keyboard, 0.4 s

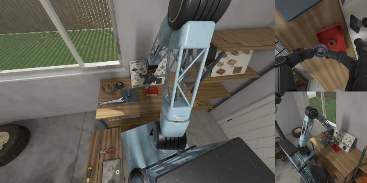R 110 712 595, 1 100 1, 38 -1 92, 31, tips 0 -29 158, 30 95 176, 0 25 160, -30 97 176. Camera 854, 0 80 60, 100 0 0

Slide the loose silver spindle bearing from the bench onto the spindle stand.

> a84 r36 s12 q7 x15
